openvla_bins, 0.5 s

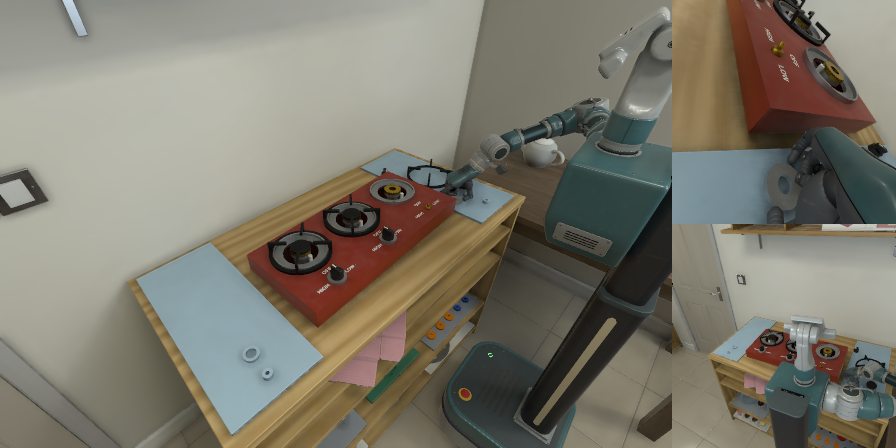R 431 -82 1220, 4 79 61, -100 8 -5, 34, tips 15 13 110, 16 81 111, 6 44 74, -10 40 66, -22 39 60. Base. Camera 1558, -4 -79 -61

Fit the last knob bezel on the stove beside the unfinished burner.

128 128 128 128 128 128 65 129 134 125 129 122 125 128 128 126 128 128 126 129 128 126 128 128 128
